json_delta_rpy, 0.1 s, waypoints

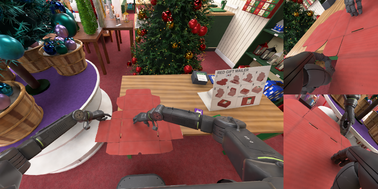R 452 -16 13, 2 3 -100, 30 95 3, 81, tips 12 -10 103, 18 89 104, 3 90 105, -10 90 102, -24 87 86. L 503 253 -5, 1 -11 -99, -69 72 -9, 0, tips 27 -65 80, 24 -92 102, 4 -33 54, -9 -32 49, -19 -32 46. Base. Head -3 49. Camera 126 -4 688, 66 -3 -75, -5 -100 0

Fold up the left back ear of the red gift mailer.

{"right": {"position": {"x": 0.5, "y": -1.1, "z": -10.8}, "rotation": {"roll": -0.8, "pitch": 0.4, "yaw": 0.0}, "thumb": {"thumb_x": 3.1, "thumb_y": 4.0, "thumb_z": 1.0}, "index": {"index_x": -0.1, "index_y": -0.2, "index_z": 0.1}, "middle": {"middle_x": -2.8, "middle_y": 1.1, "middle_z": 1.2}, "ring": {"ring_x": 0.1, "ring_y": 0.0, "ring_z": 0.0}, "little": {"little_x": -0.1, "little_y": 1.3, "little_z": -0.3}}, "left": {"position": {"x": 9.3, "y": -15.5, "z": -15.0}, "rotation": {"roll": -0.6, "pitch": 3.7, "yaw": -8.8}, "thumb": {"thumb_x": 0.0, "thumb_y": 0.1, "thumb_z": 0.1}, "middle": {"middle_x": 0.0, "middle_y": 0.0, "middle_z": -0.1}, "ring": {"ring_x": 0.0, "ring_y": -0.1, "ring_z": 0.0}, "little": {"little_x": 0.2, "little_y": 0.1, "little_z": 0.1}}, "base": {"forward": -0.2, "left": 0.2, "turn_left": 0.0}}
